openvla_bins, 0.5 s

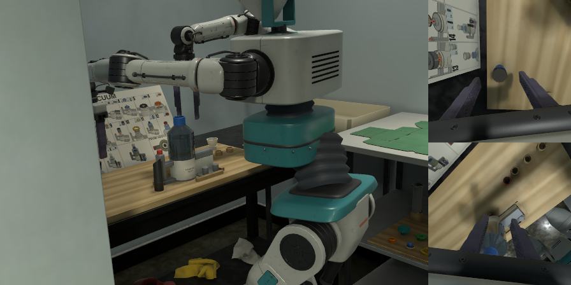R -86 -89 1549, 5 97 26, 99 -1 -16, 47. L -392 33 1529, 6 97 25, 78 12 -62, 83. Base. Camera 512, -6 -97 -25

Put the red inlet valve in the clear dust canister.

147 186 200 129 154 135 94 128 128 128 128 128 128 165 128 128 128
